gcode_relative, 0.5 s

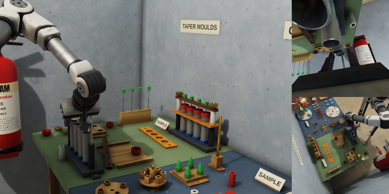R 593 -33 915, 38 62 -69, -85 52 0, 40. Base. Camera -181 -710 1237, 86 46 -23, 48 -88 3

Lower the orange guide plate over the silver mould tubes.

G91 G1 X67.0 Y-36.8 Z40.6 A-8.7 B5.7 C-1.2 S67.7
